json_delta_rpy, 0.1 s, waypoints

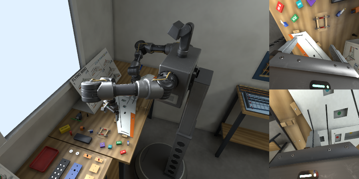R 390 -82 71, 0 -1 -100, 99 15 -1, 2. L 400 293 180, 0 0 -100, 97 -26 0, 110. Base. Camera -103 1012 1116, 33 -71 -62, -89 -45 4

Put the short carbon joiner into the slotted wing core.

{"right": {"position": {"x": 51.7, "y": 8.2, "z": -13.0}, "rotation": {"roll": -0.4, "pitch": -0.6, "yaw": 0.0}, "grip": 0.00}, "left": {"position": {"x": 0.4, "y": 0.2, "z": 0.4}, "rotation": {"roll": -0.4, "pitch": 0.2, "yaw": 0.2}}}
